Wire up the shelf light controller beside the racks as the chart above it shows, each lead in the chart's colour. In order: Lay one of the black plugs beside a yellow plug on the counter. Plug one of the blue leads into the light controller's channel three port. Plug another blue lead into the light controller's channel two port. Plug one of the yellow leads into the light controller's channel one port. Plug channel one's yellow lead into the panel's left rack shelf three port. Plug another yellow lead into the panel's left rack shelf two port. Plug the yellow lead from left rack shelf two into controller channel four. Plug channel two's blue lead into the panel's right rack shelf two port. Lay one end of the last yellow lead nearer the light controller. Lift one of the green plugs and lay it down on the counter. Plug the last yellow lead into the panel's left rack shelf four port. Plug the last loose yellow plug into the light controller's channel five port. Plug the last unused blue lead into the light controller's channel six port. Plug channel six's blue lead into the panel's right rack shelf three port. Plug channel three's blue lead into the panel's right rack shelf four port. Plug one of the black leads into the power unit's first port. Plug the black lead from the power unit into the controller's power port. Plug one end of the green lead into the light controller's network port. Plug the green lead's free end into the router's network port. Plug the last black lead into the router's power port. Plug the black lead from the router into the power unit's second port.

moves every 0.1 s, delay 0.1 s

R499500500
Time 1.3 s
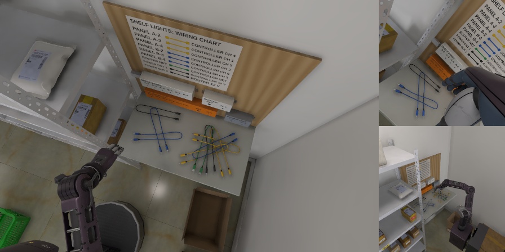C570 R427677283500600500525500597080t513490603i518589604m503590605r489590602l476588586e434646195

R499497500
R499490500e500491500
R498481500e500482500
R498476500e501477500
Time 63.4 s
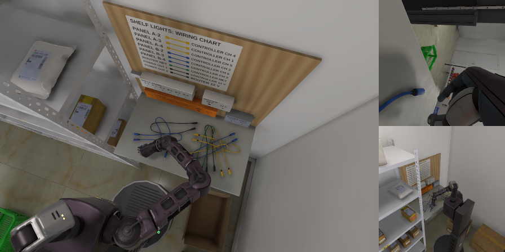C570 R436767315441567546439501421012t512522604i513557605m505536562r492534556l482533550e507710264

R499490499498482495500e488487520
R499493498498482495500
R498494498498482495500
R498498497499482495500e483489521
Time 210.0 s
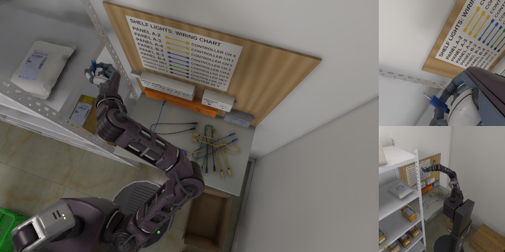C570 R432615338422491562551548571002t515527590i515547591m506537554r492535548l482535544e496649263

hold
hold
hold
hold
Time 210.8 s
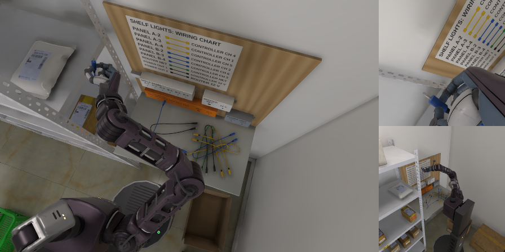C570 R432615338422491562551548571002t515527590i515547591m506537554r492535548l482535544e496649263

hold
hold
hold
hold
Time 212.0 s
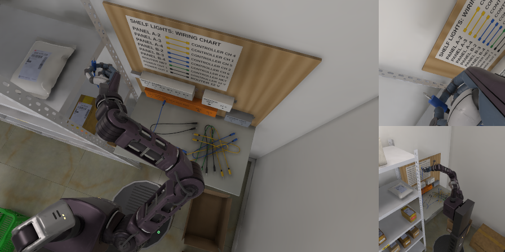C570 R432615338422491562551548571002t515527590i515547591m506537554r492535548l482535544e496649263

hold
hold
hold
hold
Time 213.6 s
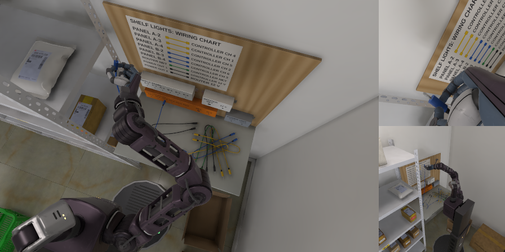C570 R450614338431490572561547564002t515527590i515547591m506537554r492535548l482535544e502652257

R548505499499512500500
R549508498498512500500
R547510498498511501500
R545512497497511501500
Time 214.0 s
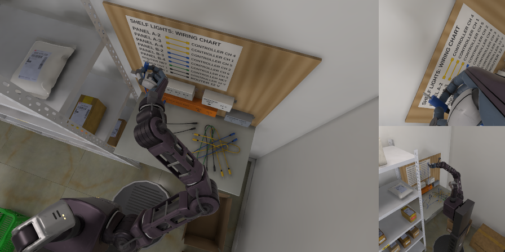C570 R470616337444491582570547553002t515527590i515547591m506537554r492535548l482535544e508655250

R543513497497510501500
R543514496497510502500e510509484
R543516496496510503500
R540518496496509503500
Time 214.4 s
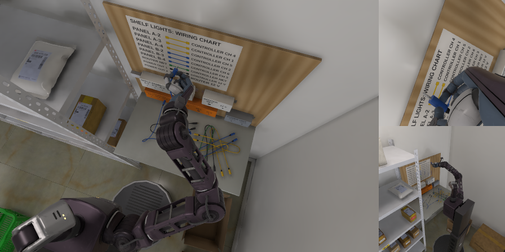C570 R489622336456493590576551541002t515527590i515547591m506537554r492535548l482535544e512660245

R526529499495504502500
R508540501495498501500
R488545497493493499500
R474544489492490496500
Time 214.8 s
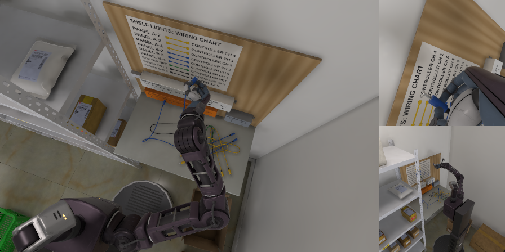C570 R501633335462498592576556533002t515527590i515547591m506537554r492535548l482535544e516666240

R464540482491489494500e507511484
R459539479491489494500e505507486
R458537478490489494500
R458538479489489494500
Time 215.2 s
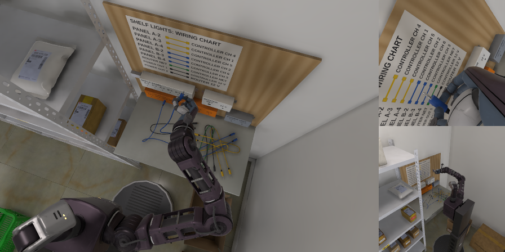C570 R489651330450510586575555537002t515527590i515547591m506537554r492535548l482535544e519671235

R459539480488490494500
R460540481487490494500
R460542482485490494500e498495504
R461543483484491494500e496489506
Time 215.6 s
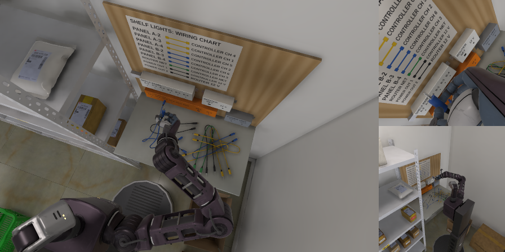C570 R472667321440527575574555539002t515527590i515547591m506537554r492535548l482535544e519673234

R461543484484490494500e493483508
R462543485483490494500e491480512
R462543484482490492500e489477516
R463542483482490491500e484476522
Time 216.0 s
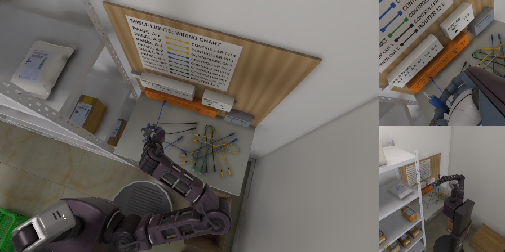C570 R457685315434547559573558536002t515527590i515547591m506537554r492535548l482535544e517667238

R462542483481489491500e479474528
R460543485480488490500e473475537
R458541494480489490500e462473546
R457538505480491489500e452478554
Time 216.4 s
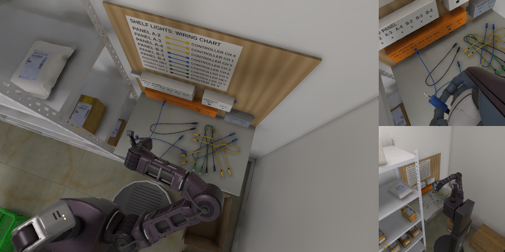C570 R442703307434567534575558532002t515527590i515547591m506537554r492535548l482535544e509656249

R463534522480496488500e442481556
R472532536482502487500e437487552
R489529546485510487500e442494543
R506527547488515488500e457508535
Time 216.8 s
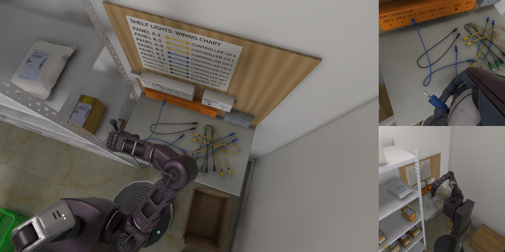C570 R428718314444583509582553521002t515527590i515547591m506537554r492535548l482535544e487649272

R526526541492518492500
R539527532494519496500t499504498i501496498
R549528522495519499500e509517505
R551531515495518500500e511516503
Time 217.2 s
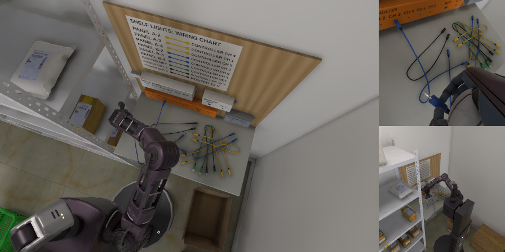C570 R436729330456589508589545495002t515527590i515547591m506537554r492535548l482535544e477654283

R547534513495517500500e512522505
R542539515495517500500e510531510
R537543517496518500500e507537512
R534546518497519499500e505544513
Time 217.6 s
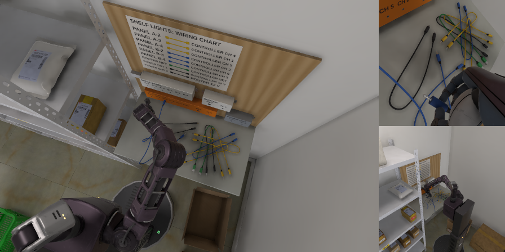C570 R455743336457590511585544470002t513527590i516547591m506537554r492535548l482535544e481663285

R532548515498521499500e502545512
R530550513499523498500
R525551514502523497500t501503499
R521549515504522496500
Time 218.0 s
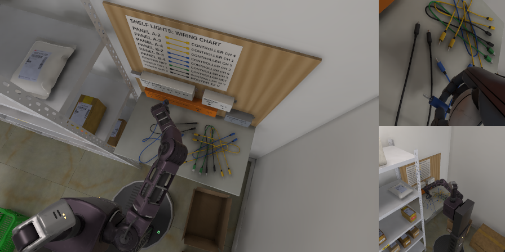C570 R469762343462591519573542446002t513527590i516547591m506537554r492535548l482535544e482681290

R515538514504517496500e490543506
R511525510503511497500e492530502
R505512505502505498500
hold
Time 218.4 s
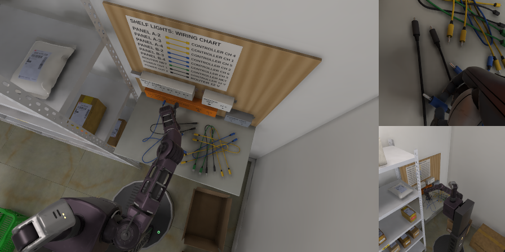C570 R477778349472591530560541431002t514527590i516547591m506537554r492535548l482535544e479697292

hold
hold
hold
R499500500500500500500
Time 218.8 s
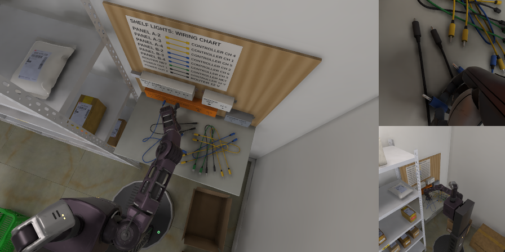C570 R477779349473591531560541431002t514526590i516546591m506537554r492535548l482535544e478698293

Rt501505498i500497499
hold
hold
R499499499500500500500
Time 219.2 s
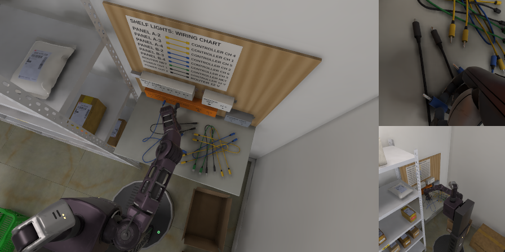C570 R478779349473591531559541431002t514527590i516546591m506537554r492535548l482535544e478698293

hold
hold
hold
Rt501503499i500498499
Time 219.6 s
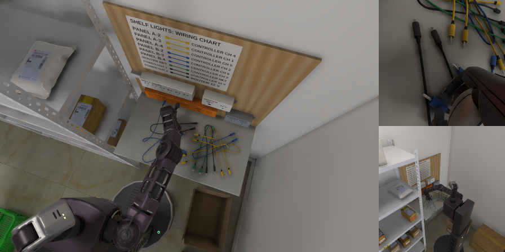C570 R478779349473591531559541431002t514527590i516547591m506537554r492535548l482535544e478698293

Rt500501500i500499500
Rt500499500i500501500
Rt500496500i500503500
Rt499495500i499507500
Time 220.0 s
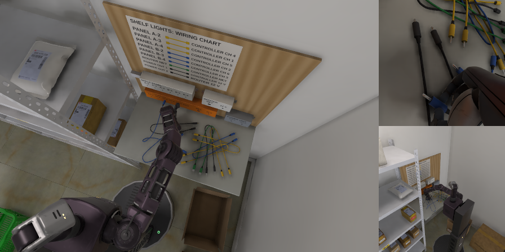C570 R478779349473591531559541431004t514526591i515547592m506537554r492535548l482535544e478698293

R499500500t500493501i499511500m500499504r500500502l500499503
Rt500498500i498511500m500500505r500497503
Rt501501500i499510500m500500505r500499505l500500503
R499500499i499508501m499500505l500500502
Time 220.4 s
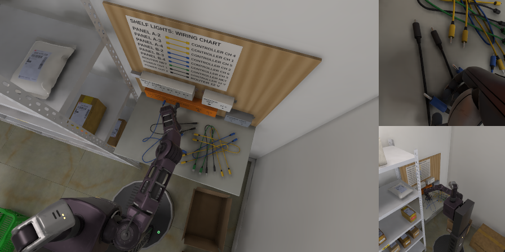C570 R478778350473591531560541431013t514520591i515555590m506536558r492534551l482534546e478698293

R498495499r500501503
R498491498500499500500i499505502r500500502l500500501
R498490499500495499500i500501501l500500501
R499493499499489497500i500496500r500500501l501499502
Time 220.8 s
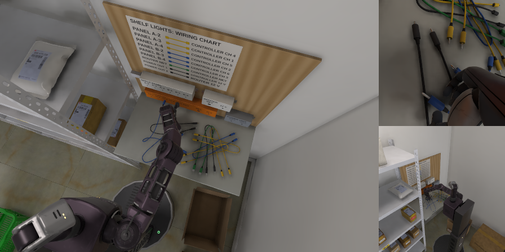C570 R477776349473592530560540431015t514522591i514562592m505536562r492534554l481534548e478696293

R498494499499481496500i501495500
R498493499498475495500e504495498
R499492499498472495500e505493498
R499493499498472494500i500499500e504492499
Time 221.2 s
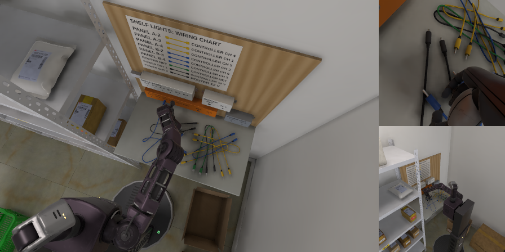C570 R477774349471594520579535450012t515522591i515557592m505536562r492534555l482533550e479694292

R498493499498471494500e505493498
R497494499498474494500e505496498
R498496499499484496500
R499498500
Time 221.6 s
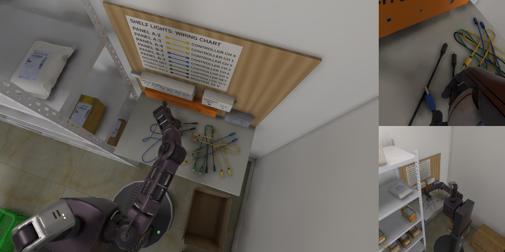C570 R477772348474596507594527481012t514522591i514557592m505536562r492534555l482533550e481691291

hold
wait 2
Rt500499501i499501502
Rt500494508i498508509
Rt500482513i498520513
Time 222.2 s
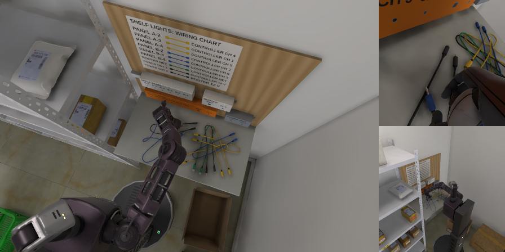C570 R477772348474596507595527483013t514522591i514558593m505536562r492534555l482533550e481691291

Rt500474511i499527509
Rt499475505i501523502
Rt498484500i501512499
hold
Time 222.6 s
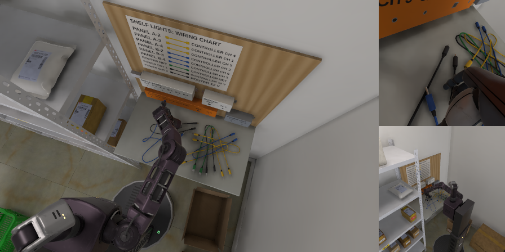C570 R477772348474596507595527483054t514494604i513587604m505536562r492534555l482533550e481691291

Rt499497499
hold
Rt500499500
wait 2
R498497499499489498500t500508502i500493502
R498494499498478495500t500512501i500483501
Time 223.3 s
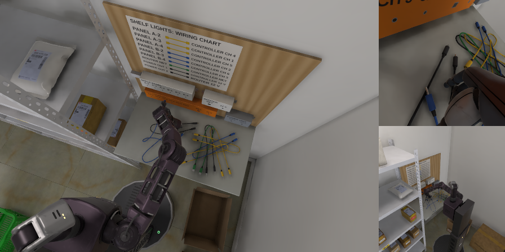C570 R477772348474596507595527484060t513489603i513589604m505536562r492534555l482533550e481691291

R498493500497472493500t500514501
R498493500497472492500t500511500i500489500
R498494500497473491500t500511500i500488500
R498494500497472491500t500512500i500487500
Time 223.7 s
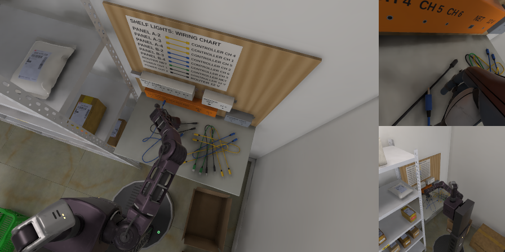C570 R477769348483598494597518519036t513505605i513571605m505536562r492534555l482533550e482688291

R498494500497473491500t500511500i500488500e504494497
R498494500497473491500t500510500i500495500e505496497
R497495500497473490500t500508500i500496500e507500496
R497495500497473490500t501508498i501489497e506500497
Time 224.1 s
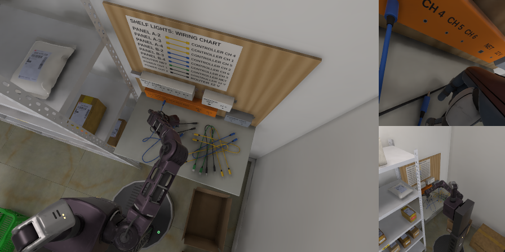C570 R477767348499599486584508553017t513518605i513559605m505536562r492534555l482533550e483685290

R497496499497474489500t500503500i500498500e506498496
R498496499497474488500t501510498i501491498e507501496
R498497499497474488500t501519494i502483494m500500498r500500497l500500498e507501496
R497498500497475488500t499498501i499503501m500500501r500500501l500500501e508503495
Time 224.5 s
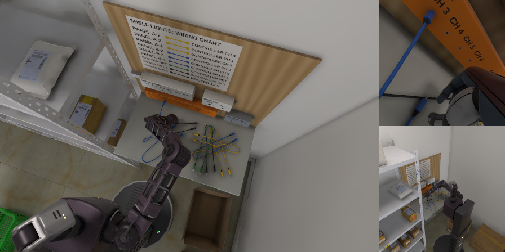C570 R477766348520597485560500580005t513526604i514551604m505536562r492534555l482533550e486685288

R497498500498475487500t499492502l500500501
R497499499498475486500r500500502l500500501e506502496
R497500498498475485500e507505496
R498500498498476484500e507508496
